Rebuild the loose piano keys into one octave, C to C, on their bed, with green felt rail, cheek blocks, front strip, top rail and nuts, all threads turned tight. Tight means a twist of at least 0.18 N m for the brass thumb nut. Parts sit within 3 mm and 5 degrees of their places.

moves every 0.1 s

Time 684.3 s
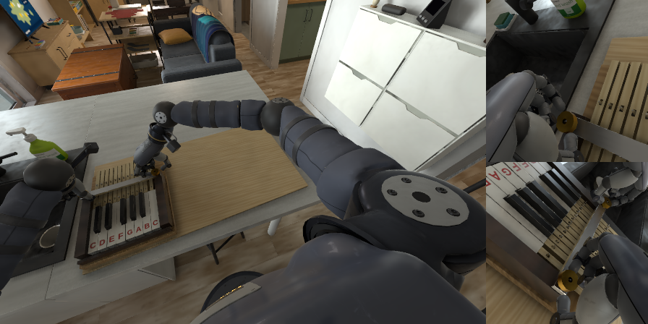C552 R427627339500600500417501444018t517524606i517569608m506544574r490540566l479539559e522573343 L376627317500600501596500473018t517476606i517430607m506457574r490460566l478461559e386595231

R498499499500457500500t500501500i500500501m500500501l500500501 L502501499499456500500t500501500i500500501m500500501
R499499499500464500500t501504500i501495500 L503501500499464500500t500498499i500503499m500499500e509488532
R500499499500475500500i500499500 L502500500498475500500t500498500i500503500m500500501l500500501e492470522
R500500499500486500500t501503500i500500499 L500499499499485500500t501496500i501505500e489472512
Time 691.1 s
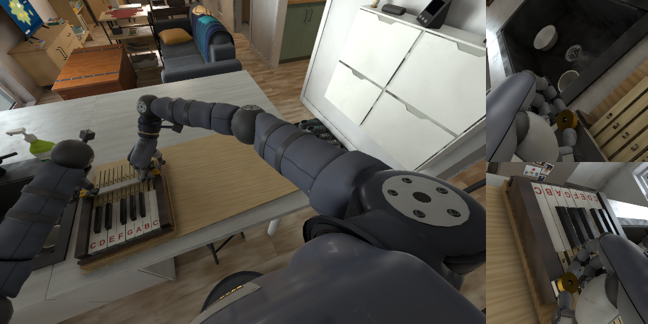C552 R426628338500600500460500408011t517528606i517565608m506543573r490540565l479539558e506572336 L377627317500600500598500517010t517471606i517434607m506456573r490460565l478461559e392595242

R500500501t501507498i501492497m500500497r500500497l501501497 L500500500i501508497m500500497r500500497
Rm500500497r500500497 L500500500i501507498m500500497r500500497l501499497
Rm500500497r500500497l500500498 Lt500497499i500505499m500500497r500500497
Rm500500497r500500497l500500498 Lt500498499i501503499m500500497r500500497l500500498
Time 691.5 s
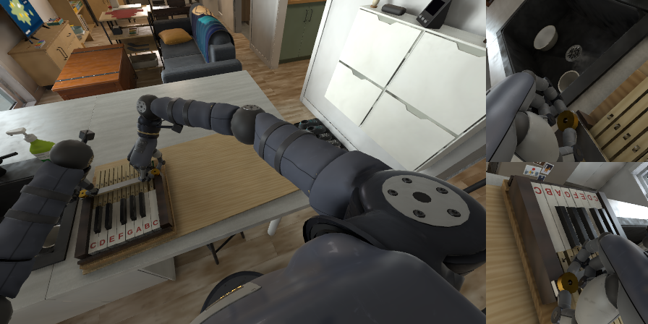C552 R426628338500600500460500408010t518529606i517565608m507543569r490540561l479540555e505572336 L377627317500600500599500517010t518471606i518435608m506456569r491460561l479460555e392595242

Rm500500497l500500498 Lm500500497r500500497l500500498
Rt501507497i502491496m500500497r500501497l500501498 Lt500497499i501504498m500500497r499499498
R500500501500506500500t501510496i502489495m500500497l500501498 L500500500500506500500t500496499i501505498m500500497r499499498l500499498
R500500501500514500500i502488495 L500500500500514500500
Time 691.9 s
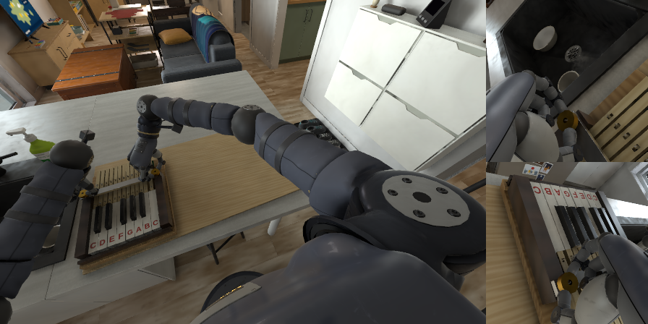C552 R426628338500600500457500410010t518529606i518565608m507544565r490541558l479540552e506573336 L377627317500600500599500514010t518471606i518435608m507456566r490459558l479460553e391595242

R501500501500526500500t500511496m500501498r499501499l500501499 L500500500500525500500t500495498i501506498m500499498r500499498l500499498e485496479
R501500501500536500500i502488495 L499501501500535500500m500499498
R501500502500542500500e541500515 L499501501500540500500
R501500502500543500500t501511495m500501499r500501499 L499500500500541500500r500499499
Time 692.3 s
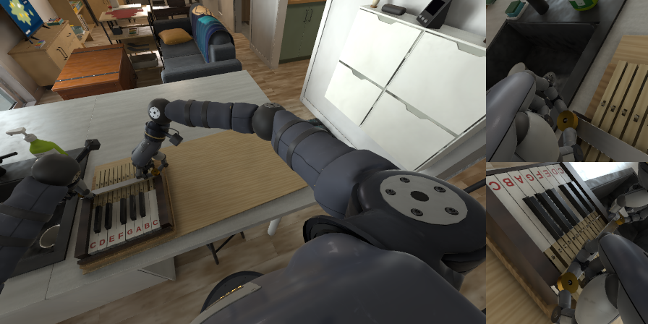C552 R426627339501600501420501440010t518530606i518564608m507544563r490541557l478541551e520574342 L376627317500600500595500468010t518471606i518436608m507455563r490459557l478459551e384592231

R501500502500542501500 L499500501500541499500t500494498i501508497
R502500501500541501500 L500501501500540499500t500493497i501509496r500499499
R502500501500540501500 L500500501501538499500t500491497i501510496
R502500500500539500500e506501501 L500501501501538499500t500490496i502511495e489486478
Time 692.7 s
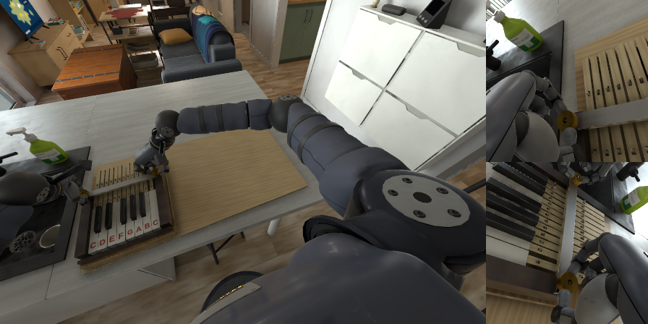C552 R427628339500600501400500495010t518530606i518564608m507545562r490542556l478541551e530571345 L376627317500600499561500421010t518470606i518436608m507455563r490458556l478459551e379588218

R502500500500540500500 L500501501500539500500t500489496i502512494
R501500500499542500500 L500501501500540500500
R501500500500543500500 L500501501500541499500e493486496
R501500500500544500500 L500501501500542499500
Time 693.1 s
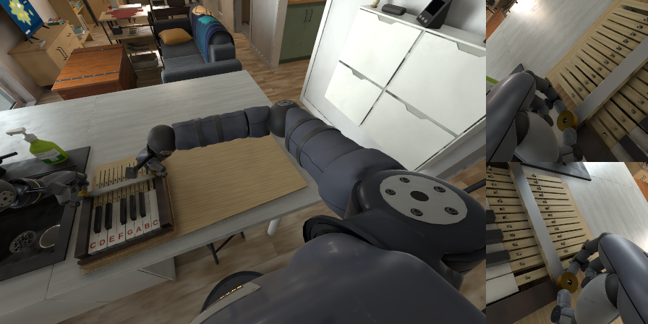C552 R427627338500600500415500553010t518530606i518564608m507545562r490542556l478541551e527575343 L376627317500600499507499400010t518470606i517436608m507455563r490457556l478459551e375582214

R501500500500546500500e472509489 L500501501500543500500
R501500500500547500500t500509497i502490496r500501499 L501501501500545500500
R501500500501546500500t499504498i501494498l500501499 L501500501500545500500
R501500500500543500500 L501500501500543500500
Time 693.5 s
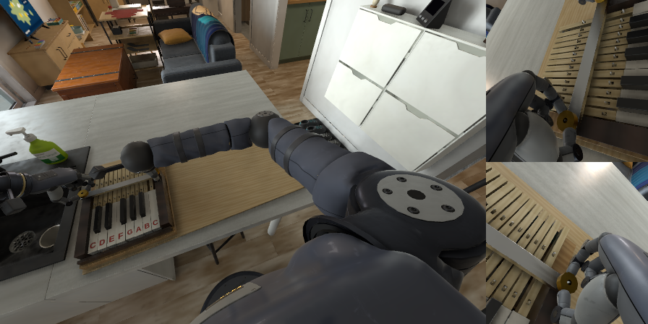C552 R427627338500600500467500594010t518529606i518564608m507545562r490543556l478542551e514579338 L376627318500600499446500416010t518470606i517435608m507455563r490457556l478459551e376581223

R501500500500538499500t500504498i501496498e468505481 L501500501501538500500t500493497i501509496
R501500500500528499500t500501499i500499499l500499501 L501500500501527500500t500498499i500502499
R501500501500514500500t501499500i500501500 L501500500500513500500t500501500i500499500
R501500501500495500500t501498500i500502500 L501500500499495501500t500503501i500498500
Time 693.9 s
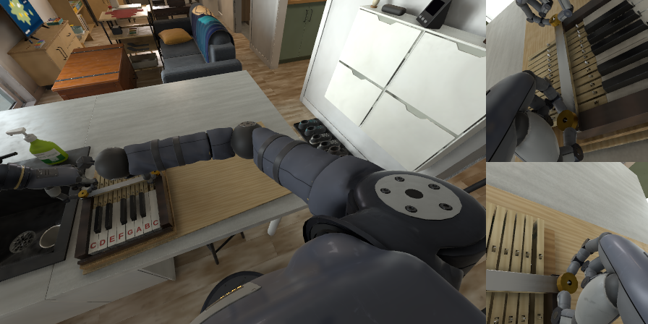C552 R428628338500600500507500600012t517528607i518566608m507545562r490543555l478542551e505581332 L376627318501600500417501444010t518470606i517435608m507455563r490457556l478459551e379579233

R500500501500478499500t501497500i500503500 L500500500499478501500t499505502i499497500
R500501502500463500500t500495500i499505499m500500501r500499501l501500501e529490520 L499500499500462500500t499505501i499494500m500500501r500500501l500500501
R500500501500454500500t499494501m500499505r500499502l501498503 L499500499501453500500t499505500m500501505r500500503
R501500500500452500500t498496500i499503500m500498507r500498506l500499502 L500500498501452500500t499503499m500502507r500501503l501502505
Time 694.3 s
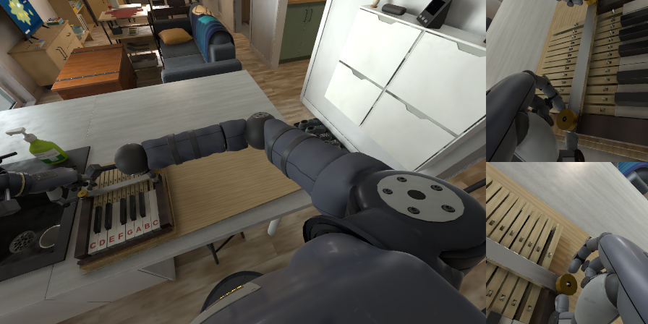C552 R427628339500600501462500592020t518523607i517570607m507545564r490542557l478541552e515578338 L376628318500600499453499412019t517476607i517429608m507456565r490458557l478458552e376581220

R500499499499454500500t499499499m500498508r500499504l501499505 L502499499501455500500m500501507r500502506l500501503e501512476
R500500500499454500500m500500506l501499504 L502499500500455500500m500500506r500501504l501503504e512530488
R499500500499451500500m500500504r500498503l500500503e526484512 L501500500500452500500r500500504l501502503e523544500
R499500500499451501500t500501500i500499500m500500503r500499505l500500503e518476511 L499500499500451500500t500499499i500502499r500500504l501500504e525540509
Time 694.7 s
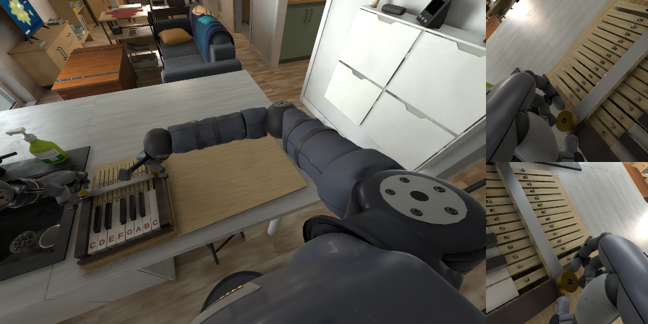C552 R427628339502600501412501547021t517522606i517572608m506543573r490540562l479539557e527573344 L376627317500600500519500402021t517478607i517428608m507457573r490459563l479462557e380592215

R500499501499456501500t500504499i501495498m499500500r500500503l500500501 L500500499500455500500t501495499i501505498r500500502l500499502
R500499501499461501500t500501500i500499500m500500501r500501503l501500502 L500500499500460501500t500499500i500502500m500500501r500501502l500499502
R499499500499463501500i500500501 L501501499499462501500t501495499i501505499m500500499r500500499l500500499
R498498500499463501500t500501500i500498500r500500501 L501501499499462500500t500501501i500499501m500500501r500500501l500500501
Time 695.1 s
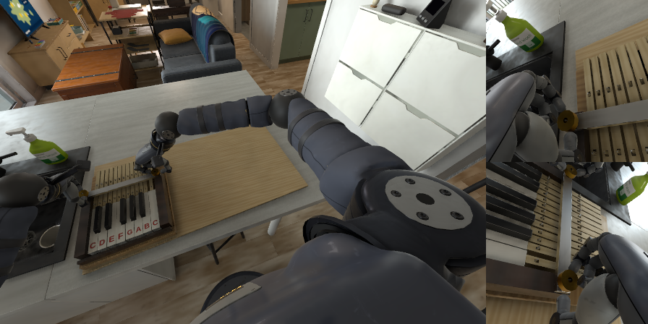C552 R427628339501600501401501489018t517523606i517570608m506543574r490540566l479539560e529568346 L376627317500600501572500431016t517475606i517432607m507457574r490460565l479461559e387600221

R498499499499463501500t500506499i501493498m500500497r500500497l500500498 L501500500499461500500i500500501
R499500499500466501500t500503500i500496500m500501500r499500500l500499500 L501500500499465500500t500497501l500500501
R499500499500473501500t501503501i500501501m500500501r500500501 L502500500499473500500
R500500500500483500500t501502501l500500501 L501500499499483500500t500495500
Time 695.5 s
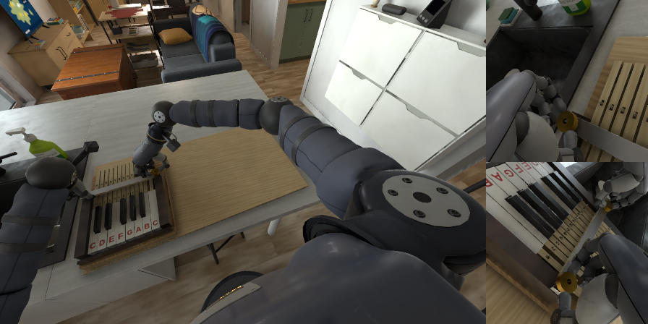C552 R426627338500600500417500445013t517527606i517566608m506544574r490540566l479539559e522572343 L376627317500600501596500473013t517473607i517432608m506457575r490459566l479461560e394603232

Lt500499499i500501499
R501500499500498500500t500499500i500499500 L500500499499498500500t500498498i500504498m500500499r500500499l500500499
R500500499t500503498i501494498m500500498r500500498l500500499 Lt501494497i501508497m500500497r500500497l500500497
Rt500508497i501490496m500500497r500500497l501500497 Lt501490496i502510496l501500497
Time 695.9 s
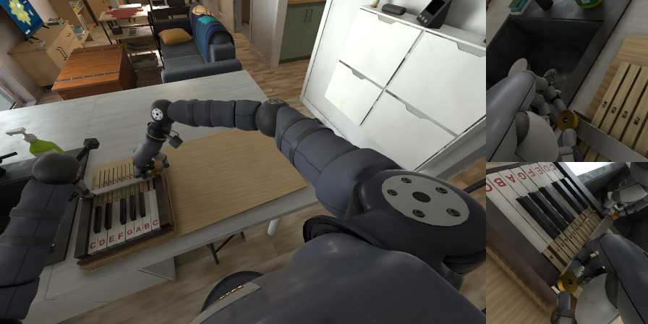C552 R426627338500600500421500439011t518528606i517566608m506543574r490540566l478539559e521572342 L376627316500600500598500480010t517471606i518435607m507457573r490459565l478461559e394604234

Rt501509497i502490496m500500497r500500497 Lt501490496i502509496m500500497r500500497
R500499501500507500500m500500497r500500497l501501497e505495503 L500500500500507500500t501489495i502510496m500500497r500500497l501499497
R500499501500516500500t501510496i502490496m500500497r500500497 L500500501500516500500m500500497
R501499500501522500500t500508496i501491496m500500497r500500497l500500498 L500500501500522500500m500500497r500500497l500500498
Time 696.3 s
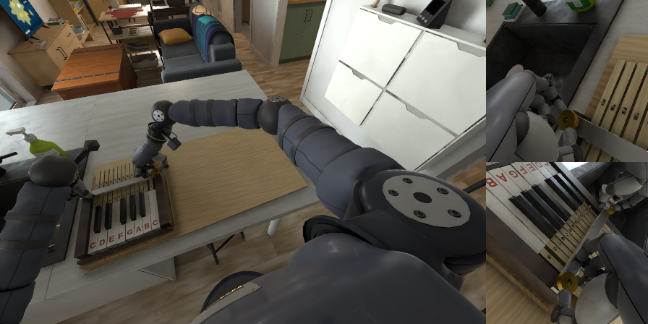C552 R426627339500600500414500448009t518530606i518565607m507543570r490540562l479540556e523571343 L376627316500600500595500470009t518470606i518436607m507457569r491459561l479460555e393603232

R501499500500523500500t500504498i500495498m500500497r500500497l500500498 L500500501500524500500m500500497r499500497l500500498
R500499501500517500500t501503499i500496499m500500497l500500498 L500500501500518500500m500500497l500500498
R500499501500508501500m500500497r500501497l500501498 Lm500500497r500499498l500499498
Rt502505498i501495498m500500497l500501498 L500500501500502500500
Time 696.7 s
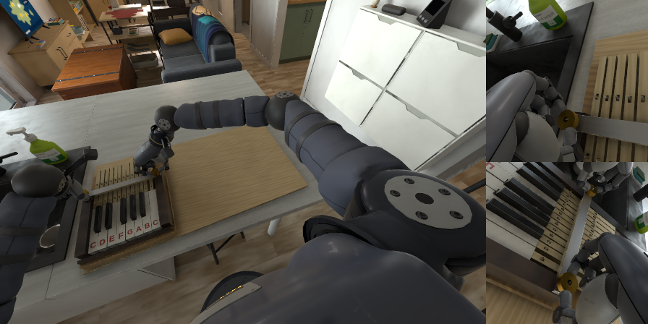C552 R426627339500600501405500470009t516530606i518564608m507543566r491540559l479540553e527569345 L376627317500600500585500448009t519470606i518436607m507457565r490459558l479460553e390602226

Rt502506497i501494497l500501498 Lm500499498r500499498l500499499
Rt502507497i501493497m500501498r499501499
Rt502508496i501492496l500501499
R500500500500503499500t503510496i502490496m500501499r499501499 L501500501500502500500m500499499r500498499l500499499
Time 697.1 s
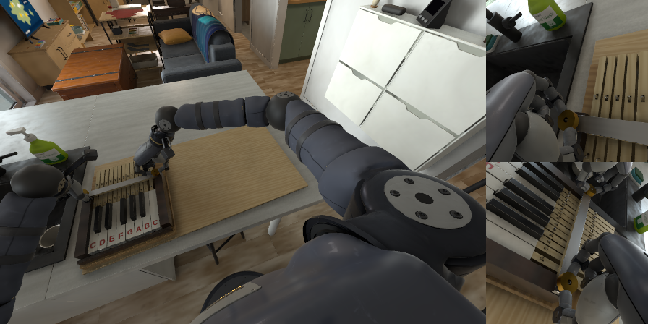C552 R426627339500600500404500470009t517530606i518564607m507544563r490542557l478542551e527569345 L376627317500600500585500447010t518470606i518436607m507456564r490458556l478459552e390602226

R501500500500511499500i502490495r500501499 L500500501500511500500e493495492
R501499500500519500500t503512495i502489495r500502499 L500500501500520500500
R501499500500523500500e504490503 L500500501500523500500
R501499500500522500500 L500500501500521500500
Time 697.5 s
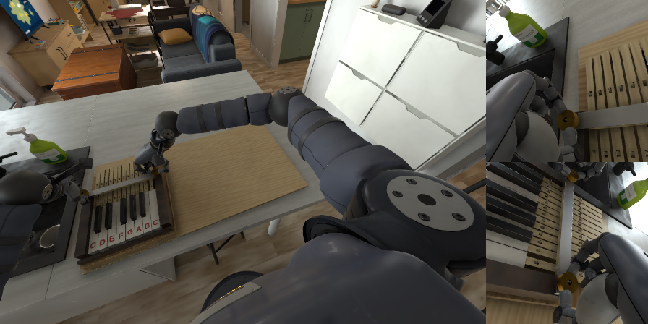C552 R427628339501600500400501497009t516530606i518563607m507545563r490543556l478542551e529567346 L376627317500600500568500426010t519470606i518436607m507455563r490457556l478458551e387600221

R501499500500513501500t503510496i501491496 L500500501500513500500
R500499501500505501500t503511495i501490495
R500499501t504512495i502489495
hold
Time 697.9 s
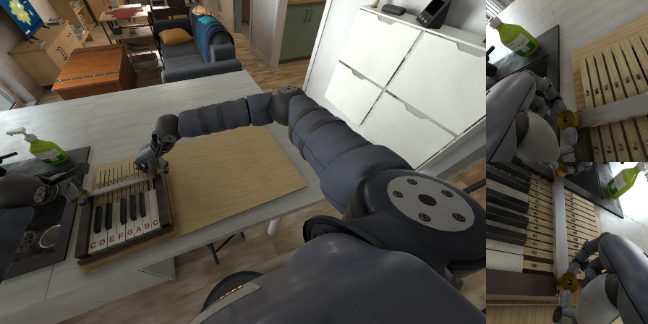C552 R427628339500600500400500505009t516530606i518563607m507545563r490543556l478542551e529566346 L376627317500600500562500421010t519471606i518436607m507455563r490457556l478458551e385599219

R500499501500502500500 L501500501500502500500
R501499500500511499500 L501500501500511500500
R501499500500520499500 L501501501500520500500
R501500500500523500500 L501501501500523500500
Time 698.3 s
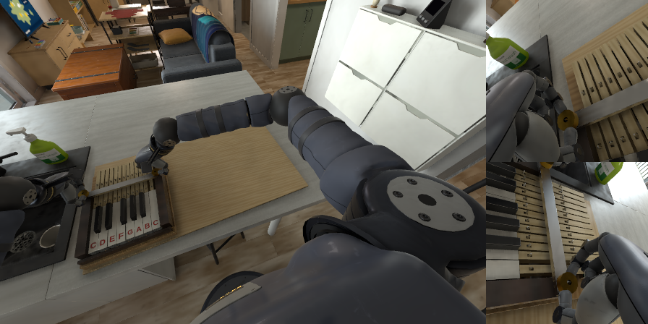C552 R427628339501600500403501524009t516530606i518563608m507545563r490543556l478542551e529566346 L376627317500600500546500411010t519470606i518436607m507455563r490457556l478458551e384598217

R501499500500522501500e496502499 L501500501500521500500
R501499500500514500500 L501500501500513500500
R500499501500505500500
Lt497489496i502511495
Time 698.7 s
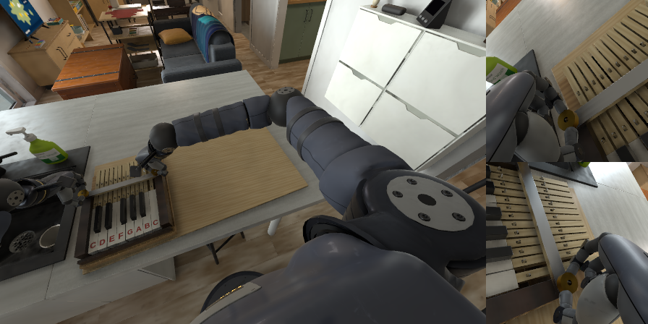C552 R427627339500600500408500539009t516530606i518563608m507545563r490543556l478542551e528567346 L376627317500600500532500405010t520471606i518435607m507455563r490457556l478458551e383596216

L501501501500501500500
hold
hold
R501499500500510500500 L501501501500510500500
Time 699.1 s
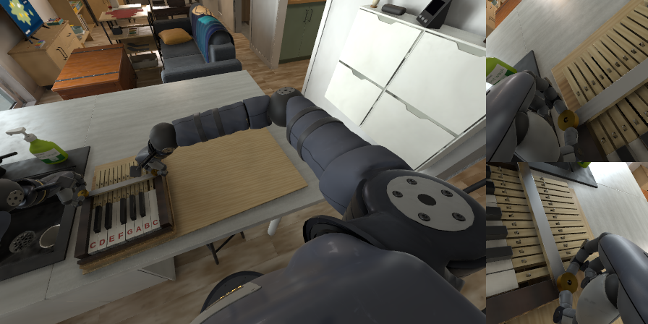C552 R427627339500600500408500540009t516530606i518563608m507545563r490543556l478542551e528567346 L375627317500600500530500405010t519471606i518436607m507455563r490457556l478458551e382596216

R501499500500520500500 L501501501500520500500
R501500500500524500500 L501501501500524500500
R501499500500523500500 L502501501500522500500
R501499500500514500500 L502501501500514500500
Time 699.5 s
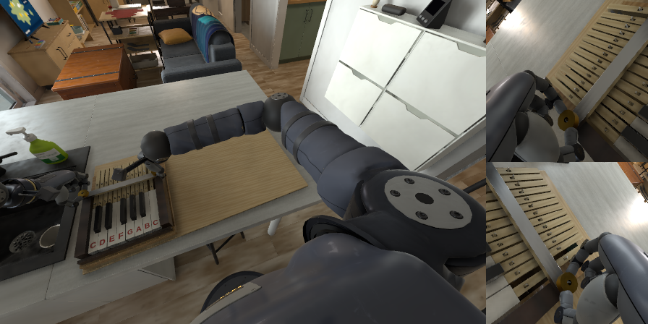C552 R427627339500600500425500567009t515530606i519563608m507545563r490543556l478542551e525570344 L376627318500600501500501400011t520471607i518436608m507455563r490457556l478458551e381593215

Rt506512494 L502501500499506500500
R500499500500501500500
hold
R500499500500503500500 L502501500500502500500t496489494i502511494
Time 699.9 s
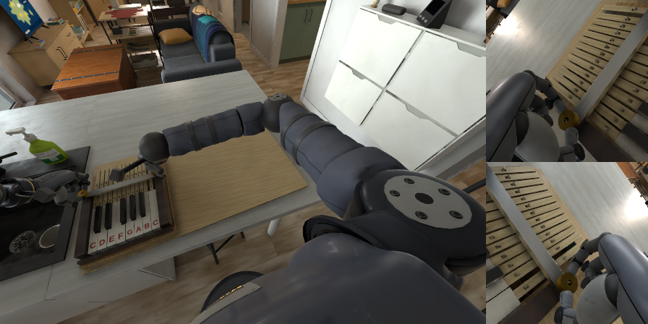C552 R427627338500600500426500568009t515530606i519563608m507545563r490543556l478542551e524570344 L375627317500600500497500400011t520471607i518435608m507455563r490457556l478458551e381593216

R501499500500511500500e492498498 L502501500500511500500
R501499500500519500500 L502501501499520500500
R501499500500523499500t508512494i501490495 L503501501499524500500
R501499500500523500500 L504501500500522500500
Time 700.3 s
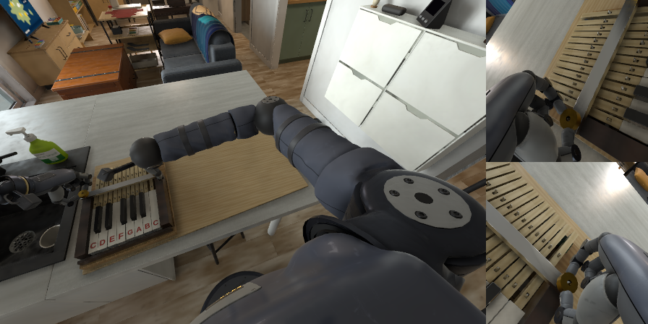C552 R428628338500600500446500584009t515530606i518563608m507545563r490543556l478542551e520571342 L375627318500600501471500404009t516470606i518436607m507455563r490457556l478458551e381591218

R501499500500515500500 L505500499500515500500
Lt500491497
hold
hold
L502499500500500500500
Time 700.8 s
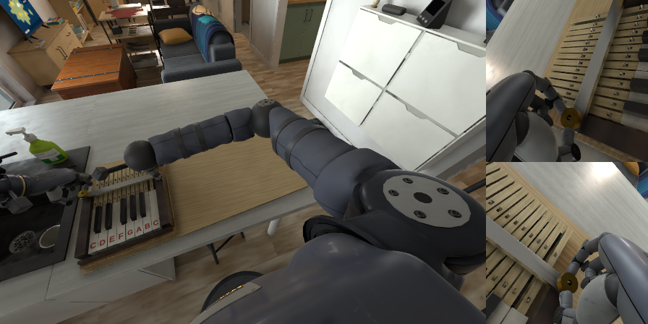C552 R428628338500600500453500589009t516530606i518564607m507545563r490543556l478542551e517572341 L375627318500600501463501407009t516469606i518436607m507455563r490457556l478458551e381591220

hold
hold
hold
L501500500500500500500
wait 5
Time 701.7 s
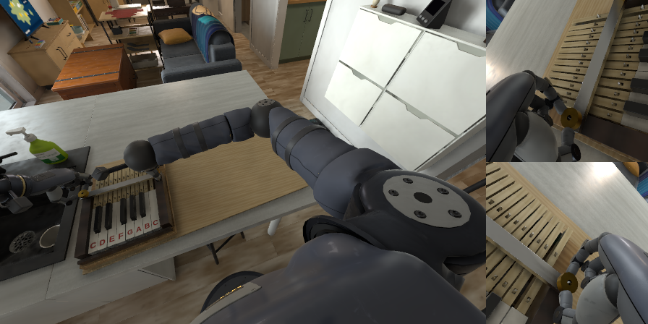C552 R427628338500600500453500588009t516530606i518564608m507545563r490543556l478542551e517572341 L374627318500600501464501407009t516469606i518436607m507455563r490457556l478458551e380591220

hold
hold
R500499500500511500500 Lt501493497i502509495
R501499500500521500500 Lt500497499i501504498
R500499500500525500500 Lt500501500i500499500
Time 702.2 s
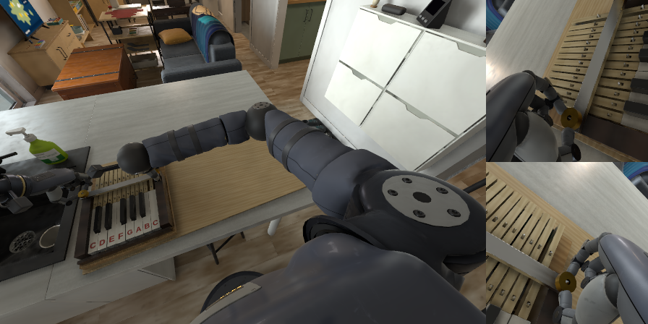C552 R428628338500600500471500596009t517530606i518563607m507545563r490543556l478542551e513573339 L374627318500600501464501407009t516469606i518436607m507455563r490457556l478458551e380591220

R499499499500523500500 Lt500502500i500498500
R497499499500515500500i501492497 Lt500504501i500496500
R496499499 Lt499504500i499496500
Lt499504500
